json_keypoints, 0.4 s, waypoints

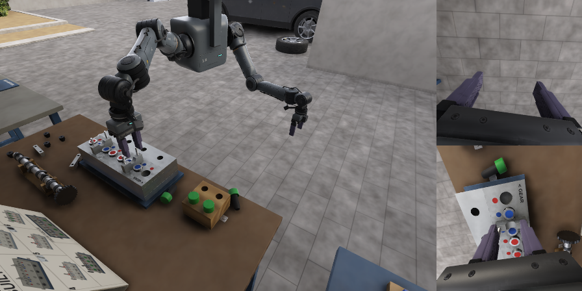R 446 -768 1043, 1 0 -100, 14 -99 0, 40. L 615 183 732, 0 0 -100, 0 100 0, 94. Base. Camera 1057 -1025 1526, -53 59 -61, 74 67 1
{"right": {"points": [445.5, -768.0, 1163.1, 441.8, -738.1, 1043.1, 450.4, -797.9, 1043.1]}, "left": {"points": [615.2, 183.1, 852.2, 615.3, 240.0, 732.2, 615.3, 126.0, 732.2]}, "base": [0.0, 0.0, 0.000]}

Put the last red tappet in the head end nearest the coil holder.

{"right": {"points": [364.5, -760.8, 1194.8, 359.8, -726.0, 1074.9, 369.6, -794.5, 1074.7]}, "left": {"points": [614.8, 183.1, 852.0, 614.8, 240.1, 732.0, 614.8, 126.1, 732.0]}, "base": [0.0, -0.1, 0.000]}
